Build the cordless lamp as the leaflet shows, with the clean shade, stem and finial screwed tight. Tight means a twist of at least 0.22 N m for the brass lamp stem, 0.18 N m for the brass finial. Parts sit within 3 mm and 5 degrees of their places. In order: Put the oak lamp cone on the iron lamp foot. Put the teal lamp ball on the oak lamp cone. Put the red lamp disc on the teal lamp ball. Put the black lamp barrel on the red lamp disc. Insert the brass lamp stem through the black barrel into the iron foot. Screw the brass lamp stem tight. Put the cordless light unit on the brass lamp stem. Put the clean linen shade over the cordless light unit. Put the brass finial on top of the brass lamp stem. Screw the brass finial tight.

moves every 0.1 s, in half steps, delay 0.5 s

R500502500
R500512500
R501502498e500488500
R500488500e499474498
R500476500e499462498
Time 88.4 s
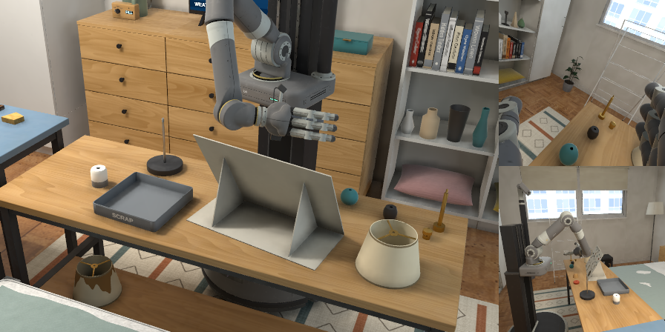C528 R558665642599512504507470405152t500408676i530590678m500590678r470590678e478579695

R500468500e501454502
R501460498e504450507
R500466500e503456505
R500476500e500462500
R501478498e499464498
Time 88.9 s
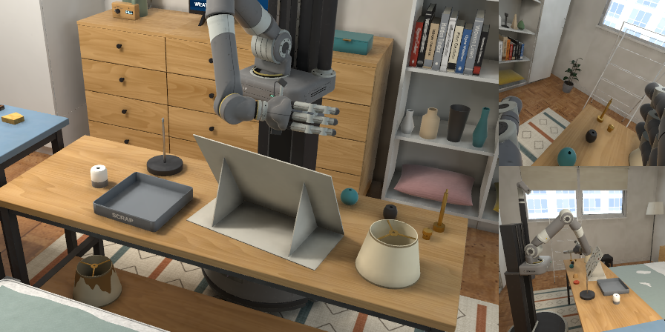C528 R558661642599512504507470405152t500408676i530590678m500590678r470590678e479575696

R501476498e498462499
R500474500e500460500
R500474500e500460500
R500476500e498462499
R500476500e498462499
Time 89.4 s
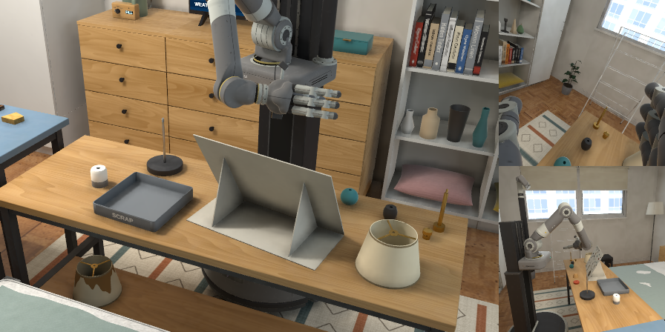C528 R558648642599512504507470405152t500408676i530590678m500590678r470590678e479563697

R500474500e500460500
R500476500e501460498
R500478500e499462496
R501486498e496468493
R501498498e497482495
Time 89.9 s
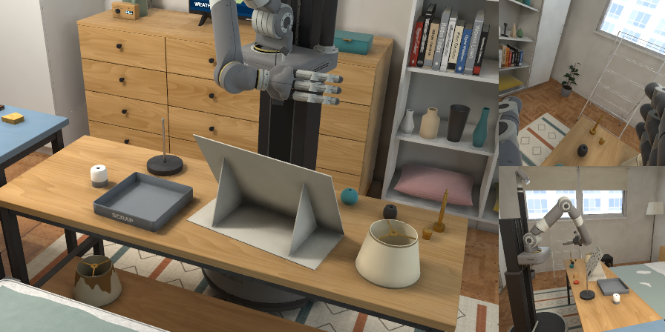C528 R558637642599512504507470405152t500408676i530590678m500590678r470590678e479552697

hold
hold
hold
hold
hold
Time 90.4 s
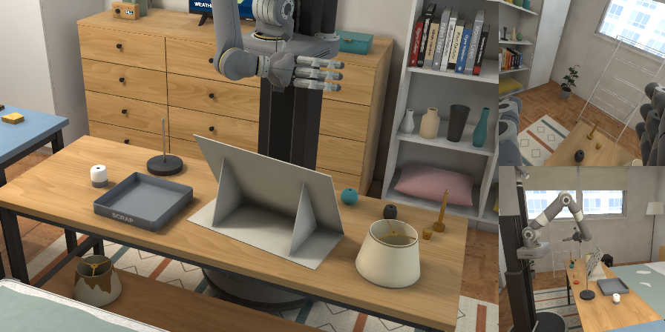C528 R558628642599512504507470405152t500408676i530590678m500590678r470590678e479542696

B496500500
B484500500
B470500500
B460500500
B460500500
B469500500
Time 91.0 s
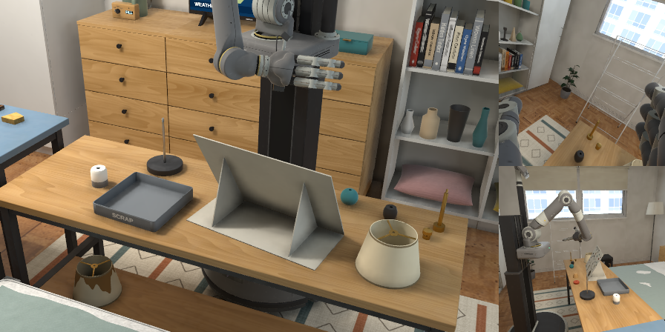C528 R558628642599512504507470405152t500408676i530590678m500590678r470590678e479541696

B484500500
hold
R475514470
hold
hold
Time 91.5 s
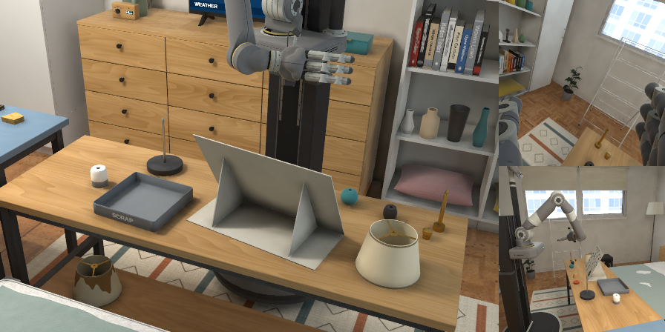C528 R569628656599512504508469405152t500408676i530590678m500590678r470590678e488542708

hold
hold
hold
hold
hold
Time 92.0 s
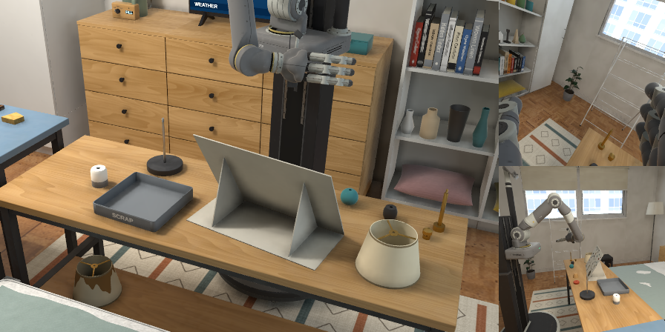C528 R569629658599512504507470405152t500408676i530590678m500590678r470590678e488545709

R497504497
Ri500505498r500505498
Ri500516492r500516492
R497502495i500517491r500517491
Ri500526483r500526483
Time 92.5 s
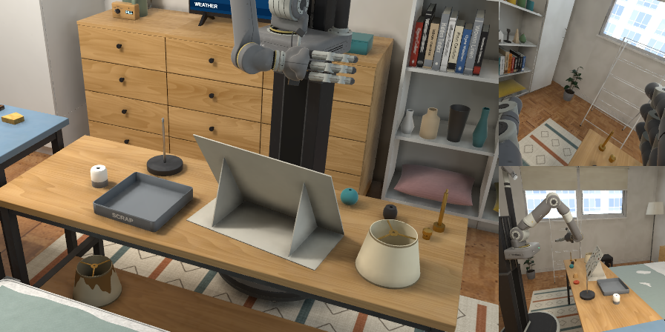C528 R570629659599512504507470405152t500408676i530590678m500590678r470590678e488544709

Ri500519487r500519487
Ri500515489r500515489
hold
hold
R494528498502510507500t500504500m500497500
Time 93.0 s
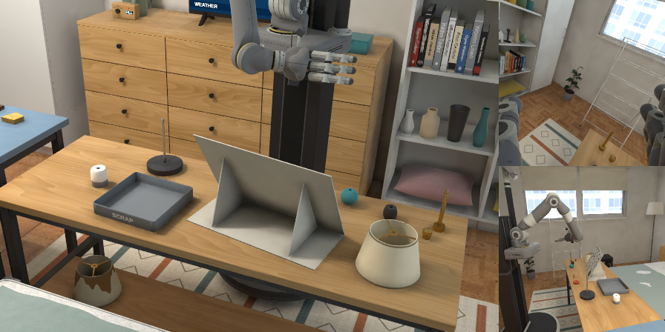C528 R570629659599512504507470405152t500408676i530603672m500590678r470603672e488544709

R488554499502522513500t500512500m500488500
R481562501504528516500t500511500
R475560499507532519500t500510499m500490499
R473556499507532521500t500508499m500490499
R473550499508532523500t500507500m500489500
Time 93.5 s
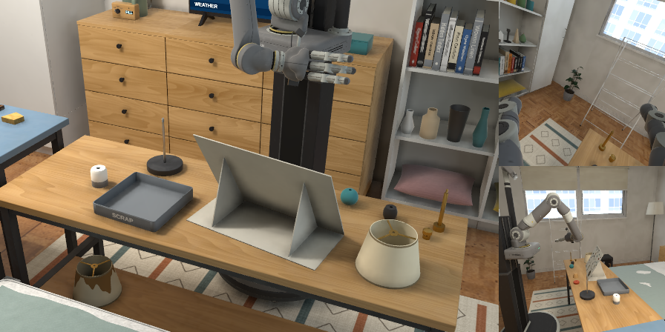C528 R570629659599512504507470405152t500407676i530625657m500590678r470625657e488544709

R473546499510530524500t500506500m500488500
R475544499510530524500t500507500m500487500
R474542497510530524500t500507500m500488500
R474538497512530522500t500508499m500488500
R474538497512530522500t500508500m500488500
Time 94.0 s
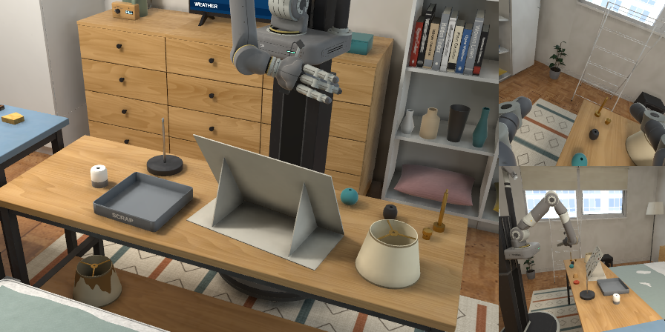C528 R565645658594527480487474404129t500422676i530625657m500574678r470625657e489541712

R474538497512528522500t500509500m500488495
R474536495515528521500t500509500m500489491
R474536495517530520500t500510500
R474536495517530520500t500510500m500497495
R473538494517530520500t500510499
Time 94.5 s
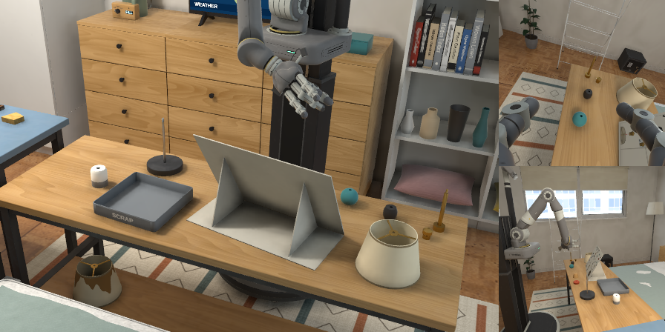C528 R557657658577548459465478409100t500432676i530625657m500555678r470625657e496534717

R471538494518530518500t500511493
R471538494518530516500t500507495m500499500
R469540491519530514500t500506501i500498502m500491498r500498502
R467542491519530512500t500500499i500499500m500501500r500500499
R461548491515532506500t500504497m500499500r500500499
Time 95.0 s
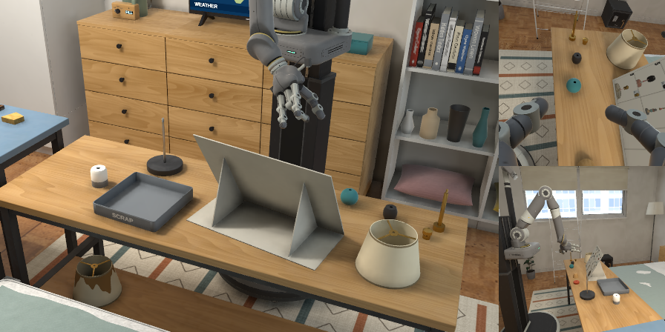C528 R550668658554567449444483419072t500445676i530625657m500540669r470625657e505529717

R457552490510534501500t500509497i500498501m500491498r500498502
R451558490507536498500t500501496i500505496m500503500r500505496
R450560492503534497500t500499496i500505496m500505501r500505496
R452556493501530496500
R457552492501528496500i500504496
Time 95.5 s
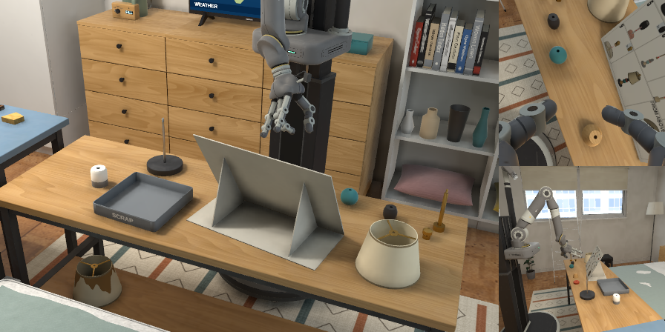C528 R541679657529582451425488435056t500456673i530623658m500535667r470623658e513530713

R464546494501522498500i500502498e510520478
R473538494501516498500m500501500e509514484
R481530494501512498500e515508490
R488522497501508498500
R493514496
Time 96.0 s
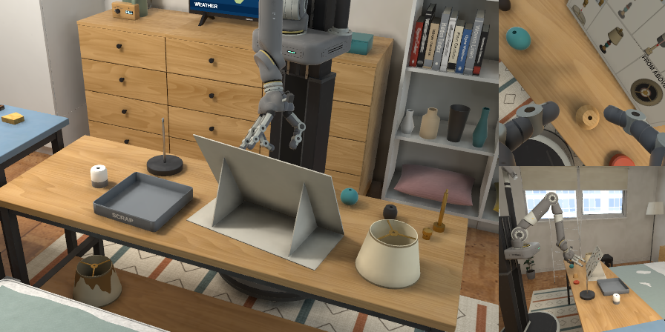C528 R528694656516584449408493461056t500459667i530623659m500539668r470624658e514540701

R497506497
hold
hold
hold
hold
